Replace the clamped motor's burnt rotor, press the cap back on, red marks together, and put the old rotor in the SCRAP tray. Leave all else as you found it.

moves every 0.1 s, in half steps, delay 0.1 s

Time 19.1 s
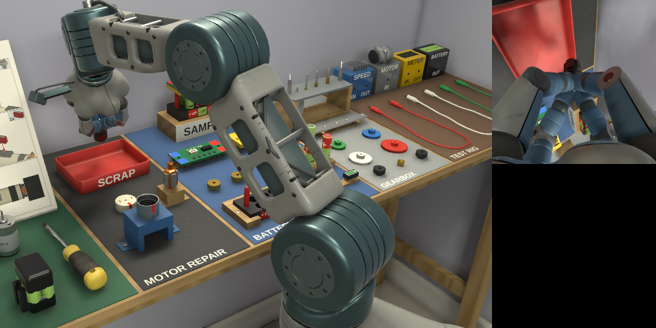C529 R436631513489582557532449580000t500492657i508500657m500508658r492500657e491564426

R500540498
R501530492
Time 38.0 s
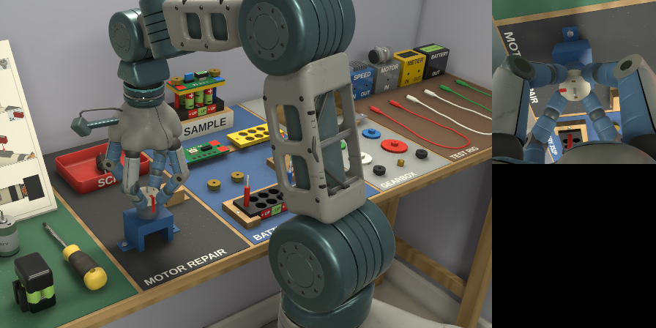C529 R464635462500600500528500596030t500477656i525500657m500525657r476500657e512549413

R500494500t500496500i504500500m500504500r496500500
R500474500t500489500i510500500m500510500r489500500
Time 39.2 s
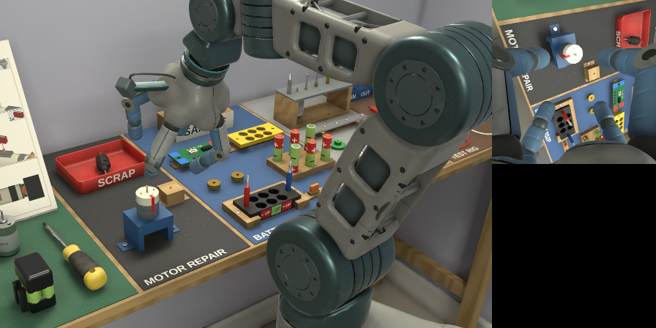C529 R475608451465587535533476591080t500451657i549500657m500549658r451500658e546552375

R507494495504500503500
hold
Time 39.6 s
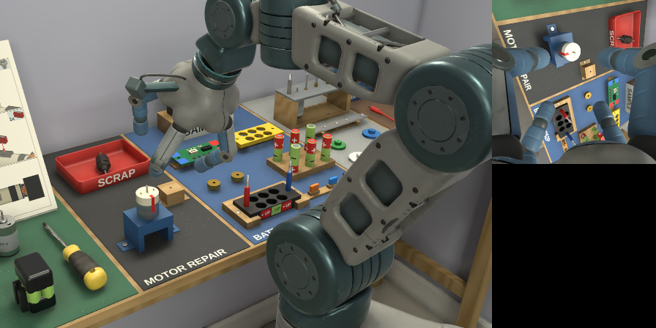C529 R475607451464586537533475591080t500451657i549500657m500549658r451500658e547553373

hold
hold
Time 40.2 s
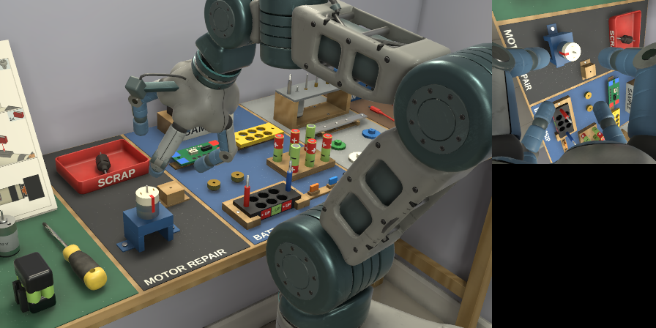C529 R475607451464586537533475591080t500451657i549500657m500549658r451500658e547553373

done
